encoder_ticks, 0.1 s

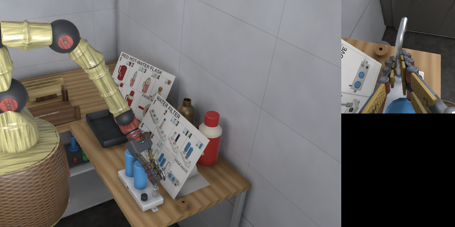R joints -1 -6 94 68 94 -43 145, 516 -180 135, 27 -68 -69, -93 -38 1, 8. Torso joints 385. Camera 85 -1185 1156, 36 76 -55, 92 -39 5
2036,1978,3114,2825,3118,1558,3696,8,385

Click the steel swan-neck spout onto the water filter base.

2035,1979,3116,2822,3115,1554,3699,30,385
